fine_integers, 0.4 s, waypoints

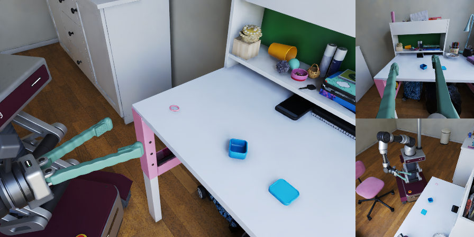R 512 -135 191, 65 76 -7, 76 -63 16, 96. Camera 675 -447 521, -14 75 -65, 99 17 -1
51241,-13541,19131,-17467,-9898,-17597,9600

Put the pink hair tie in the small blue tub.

51285,-13574,13057,-17469,-9905,-17600,9600
